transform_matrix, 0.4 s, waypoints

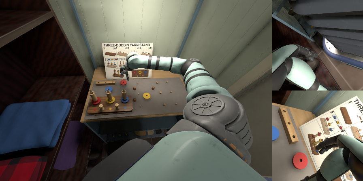R 551 -297 963, -1 0 -100, 100 -1 -1, 70, tips 13 -2 105, 20 80 105, 6 80 105. L 39 246 467, -25 13 -96, -85 44 28, 81, tips 13 10 103, 18 -89 104, 3 -90 105. Base. Head -36 48. Camera 86 -47 1436, 50 -39 -77, -58 -81 3
right matrix: 0.010 1.000 -0.008 0.551 1.000 -0.010 -0.003 -0.297 -0.003 -0.008 -1.000 0.963; gripper: 0.070; thumb: 0.013 -0.002 0.105; index: 0.020 0.080 0.105; middle: 0.006 0.080 0.105
left matrix: -0.461 -0.851 -0.252 0.039 -0.887 0.442 0.130 0.246 0.001 0.284 -0.959 0.467; gripper: 0.081; thumb: 0.013 0.010 0.103; index: 0.018 -0.089 0.104; middle: 0.003 -0.090 0.105
base: 0.000 0.000 0.000
head: -0.621 0.836

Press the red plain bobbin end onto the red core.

right matrix: -0.248 0.969 0.005 0.612 0.969 0.248 0.000 -0.341 -0.001 0.005 -1.000 0.903; middle: 0.006 0.081 0.105
left matrix: -0.461 -0.851 -0.253 0.039 -0.887 0.442 0.130 0.247 0.001 0.284 -0.959 0.466
